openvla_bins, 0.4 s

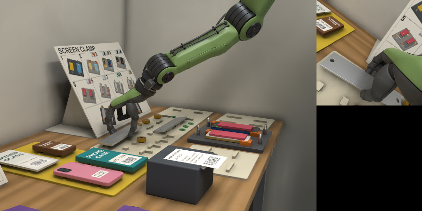R -108 78 1173, -6 98 18, -94 -12 32, 39, tips 15 19 124, 24 72 125, 6 72 125, -10 41 58. Base. Camera 345, 4 -98 -20

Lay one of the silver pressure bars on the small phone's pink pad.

146 96 118 128 143 131 63 128 128 128 128 128 128 128 128 128 128 129 128 128 128 128
